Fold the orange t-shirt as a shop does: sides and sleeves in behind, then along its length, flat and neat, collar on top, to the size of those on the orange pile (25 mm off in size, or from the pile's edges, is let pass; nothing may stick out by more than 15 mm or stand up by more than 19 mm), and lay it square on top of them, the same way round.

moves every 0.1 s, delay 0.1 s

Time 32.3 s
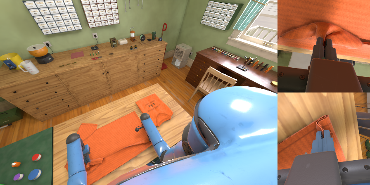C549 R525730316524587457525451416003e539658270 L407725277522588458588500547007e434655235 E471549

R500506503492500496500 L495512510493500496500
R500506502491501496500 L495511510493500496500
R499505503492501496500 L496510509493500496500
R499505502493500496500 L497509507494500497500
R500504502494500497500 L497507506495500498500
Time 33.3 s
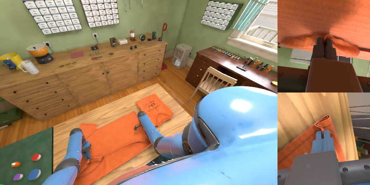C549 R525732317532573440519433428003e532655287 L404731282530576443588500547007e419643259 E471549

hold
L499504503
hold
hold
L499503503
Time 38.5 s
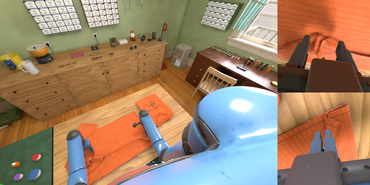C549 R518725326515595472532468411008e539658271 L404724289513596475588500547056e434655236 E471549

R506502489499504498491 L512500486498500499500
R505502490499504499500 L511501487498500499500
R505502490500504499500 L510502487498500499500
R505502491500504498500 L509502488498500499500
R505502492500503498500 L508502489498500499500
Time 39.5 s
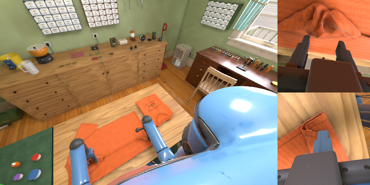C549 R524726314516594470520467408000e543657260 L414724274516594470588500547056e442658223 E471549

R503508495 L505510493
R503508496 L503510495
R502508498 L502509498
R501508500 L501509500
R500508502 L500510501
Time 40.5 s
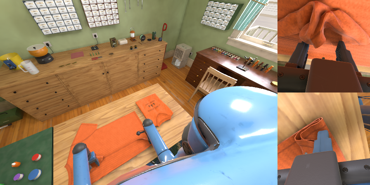C549 R526733311516594470520467408000e544657259 L416733270516594470588500547056e443658221 E471549

R499503506 L498502505
R499502507 L497502507
R499502508 L496502509
R499502510 L494502511500500500497
R498502511 L493502513500500500509
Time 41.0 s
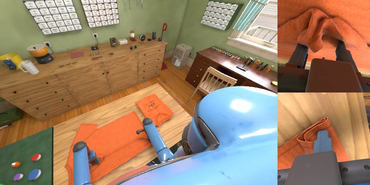C549 R525734314516594470520467408000e542658261 L415734273516594470588500547056e441657224 E471549

R498502512 L493502515
R497502513 L492501516
R497501515 L492501517
R497502514 L491502518
R497502515 L490502519
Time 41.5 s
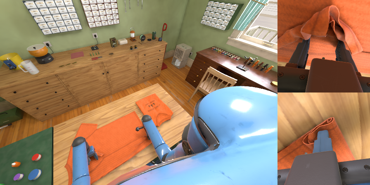C549 R524734321516594470520467408000e540658267 L411734281516594470588500547055e437656232 E471549

R496502515 L490501519
R496502516 L491501519
R496502516 L491502519501500500500
R496502516 L490502519
R495502516 L490502519
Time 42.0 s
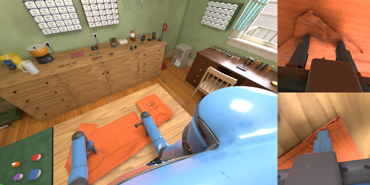C549 R522734328516594470520467408000e537658275 L405734291516594471588500547055e431653243 E471549

R495502515 L491501518500500501500
R495501515 L492501517
R495501514501499501500 L493501516501500501500
R495500514501498502500 L493500515503500501500
R495496513502497502500 L493496513503500502500
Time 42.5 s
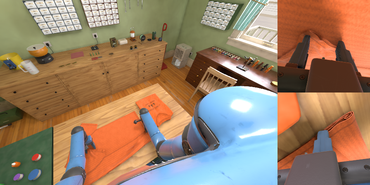C549 R519734336516594470521467408000e535656282 L401734300515595471588500547055e426648252 E471549

R495492513502496503500 L493492514504500502500
R494490513502495503500 L493491514504500502500
R494489513502496503500 L494491512503500502500
R497494508 L496495508
L499500504
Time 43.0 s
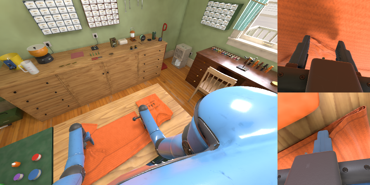C549 R516729343513596475529472408000e534656285 L397729306512597478588500547055e425648254 E471549

R500502502500500500500 L500502502500500500500
hold
R499502502501500500514 L499501502
R496501507501501500507 L496500507502499501500
R491501514502501501509 L492500512504498502497
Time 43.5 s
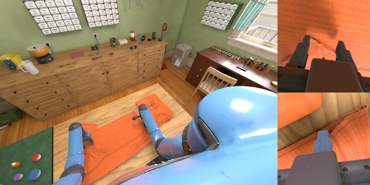C549 R515728344513596476529473408000e534656285 L396728307511597479588500548055e425648254 E471549

R487500521503502502500 L488499518505498503500
R484500525504503502503 L485497523506497504500
R480499530505504502500 L482496527508496505497
R478498533506504503511 L481496528509496505494
R477497535507504503500 L480495531510495505500
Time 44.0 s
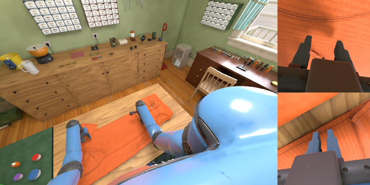C549 R507727357509598483525481405022e530653294 L389726318505600492585500553046e423645257 E471549

R477498535507504503508 L479494531510495506500
R477498535506504503500 L479494530510496506500
R478498534506504503505 L480495530509496505495
R480498531506504503500 L481495528508496505500
R482499527505503502503 L483496524507496504500
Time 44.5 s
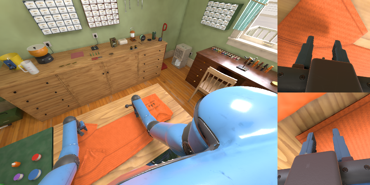C549 R494724375503600495518494402036e523647307 L378721334495599510580498560041e418641263 E471549

R486500522504502502500 L487497519506497503500
R490500517503502502500 L490498515505498503500
R494501510 L495500509
hold
L500502502
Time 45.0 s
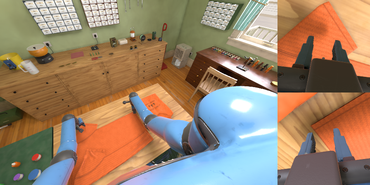C549 R489723383500600500514500401039e519642315 L372719341490598518578496563041e416637267 E471549

hold
hold
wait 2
L499503503
hold
hold
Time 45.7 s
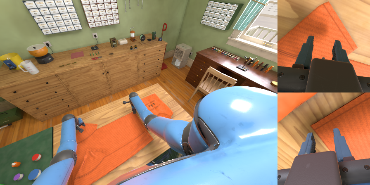C549 R489723383500600500514500401039e519642315 L372719342490598518578496563041e416637267 E471549

hold
R500502502
L500502502e504509493
R500502502e503511494 Le505514492
Re503514493 Le505517492
Re503516493 Le504518492
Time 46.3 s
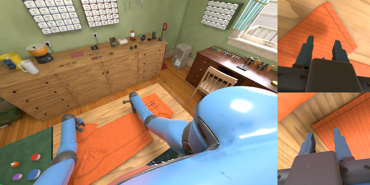C549 R489721383500600500514500401039e519642314 L372718341490598518578496563041e416637266 E471549

Re503519493 Le505522492
R500501502e503521493 Le505524492
Re503523494 Le504525492
Re502523495 L500501502e504525493
Re502523495 Le503525494
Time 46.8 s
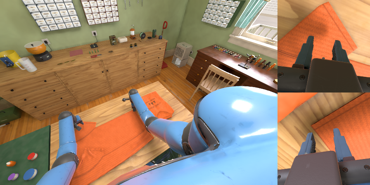C549 R489712383500600500514500401039e520643312 L372709342490598518578496563041e417638264 E471549

Re502523496 Le503524495
Re501522497 Le502524496
Re501522498 Le502523497
R500503502e501520498 Le501521497
Re500518499 Le501519498
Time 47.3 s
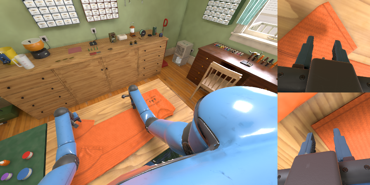C549 R489701383500600500514500401039e521643311 L372697341490598518578496563041e418639263 E471549

Re500516499 L499502502e501516498
Re500513499 Le500513499
Re500510499 Le501511498
L500503502
R500503501e500505499 Le501506498
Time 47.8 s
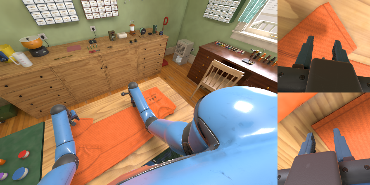C549 R489694383500600500514500401039e521644312 L372690341490598518578496563041e418640263 E471549

hold
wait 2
L500502501
hold
R500503502 L499503503
R500505502 L496506507
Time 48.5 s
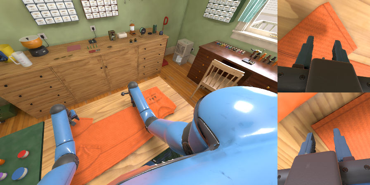C549 R489693383500600500514500401039e521644312 L372689341490598518578496563041e418640263 E471549

R500507501 L494509510500500501500
R499509501 L491511513
R499510501 L490512515500499502500
R499511501 L490514515
R499512501 L491515514500500502500
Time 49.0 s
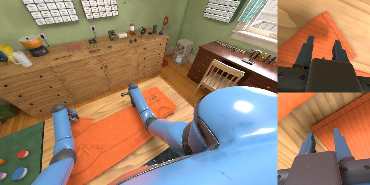C549 R488696383500600500514500401039e521644312 L368694347488598518577498563041e415636268 E471549

R499513501 L491515512500500502500
R500514501 L494516510
R500514501 L495515508500500501500
R500513502 L496514507
R499512502 L497513506
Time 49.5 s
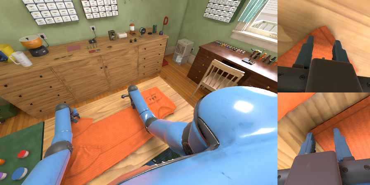C549 R488702383500600500514500401039e521644311 L364701352486597518577500563041e411628275 E471549

R499511501 L498511505
R500509501 L498510504
R500507501 L499507503
R500505502 L499505502500500500497
hold
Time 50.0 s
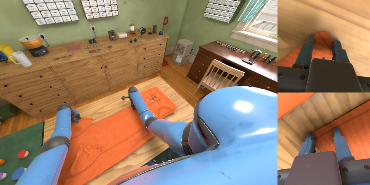C549 R488706383500600500514500401039e520644311 L364706353486597518577500563041e409623278 E471549

hold
hold
R500504501
hold
hold
R500504500500500500495 L499504503500500500497
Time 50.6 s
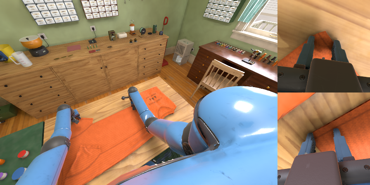C549 R488706383500600500514500401039e520644312 L364706353486597518577500563038e409623278 E471549

R501504499500500500490 L499504503500500500490
R501504499
R500504499499500499490 L499504503500500500493
R500504498499500499495
R500504498500500500491 L499504503499500500495
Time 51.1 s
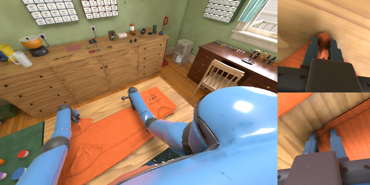C549 R488706383501600500514500401025e520644311 L364706353486597518577500563024e409624278 E471549

R501504498
R501504499499500500496 L500504503500500500495
R501504499499500500500
R500504499500500500495 L499504503500500500495
R500504498
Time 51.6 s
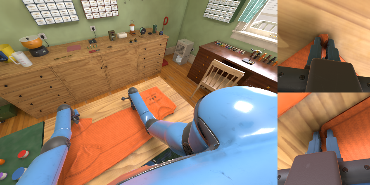C549 R488706381500600500514500401010e521645310 L364706353486597518577500563010e409624278 E471549

R501504498499500500497 L499503503500500500497
R501504498
R500504498 L499504503
R500504498
R501504498
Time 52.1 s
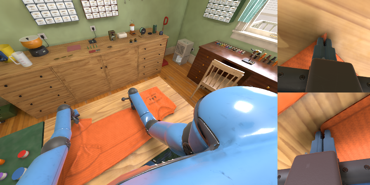C549 R488706380500600500514500401006e521646308 L364706353486597518577500563004e409624278 E471549

hold
hold
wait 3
R501502500500499500500 L500500500
R501501500 L502495497
R501499500500499500500 L503492495501501501500
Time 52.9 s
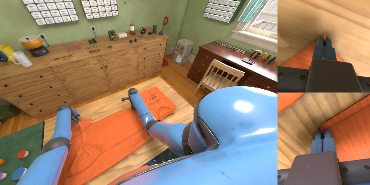C549 R489706379500600500515500401006e522647307 L364705352486597518577500563004e410625277 E471549

R501496500501499501500 L504490494
R501495500501499501500 L505489493501501501500
R502496499501498500500 L505488492501501501500
R502496499501498500500 L506488490501501501500
R501495499501498501500 L506486490501501502500
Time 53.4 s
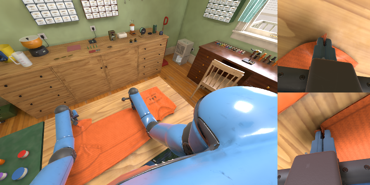C549 R489703378499600502517502401005e523648306 L366698348484597520579500562004e415636268 E471549

R502494499501498501500 L507486489501501502500
R502494498502498501500 L508485488501502501500
R502494498502498501500 L508484486501502501500
R503494497501498501500 L508484485501501502500
R503493498501498501500 L509484485501501502500
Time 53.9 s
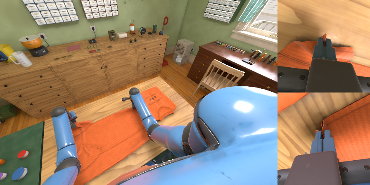C549 R490699376498600505521506402005e524650302 L370689340482596524580500560004e420644259 E471549

R503494497502498500500 L509483485501502501500
R503494496502497500500 L509483484502502502500
R503493496502496501500 L510483482502501503500
R504492496503496501500 L512481481501501502500
R505493495503497501500 L512480480501502502500
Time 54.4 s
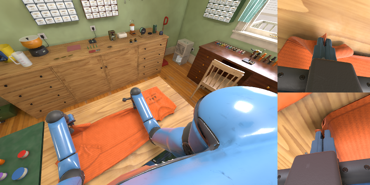C549 R492694374496600509526510404005e526651298 L376678330479594528582501558004e426650249 E471549

R505493495503497501500 L512480479502502503500
R505493494503496501500 L512481479502502503500
R505493494503496501500 L512483479501502503500
R505495493503496501500 L512485479501502503500
R505497493503496502500 L512490479502502504500
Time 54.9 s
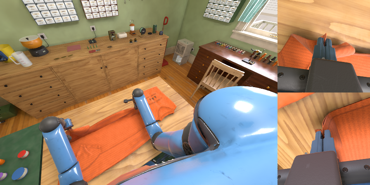C549 R494689370493599515532516407005e529654292 L382666317475591532584504555004e432654240 E471549

R505499493503496502500 L512495479502502504500
R505501494504496501500 L512501479501501503500
R504502493505496501500 L512506480501501504500
R504503493505496501500 L511511480501502504500
R505503493504496501500 L511514480501502504500
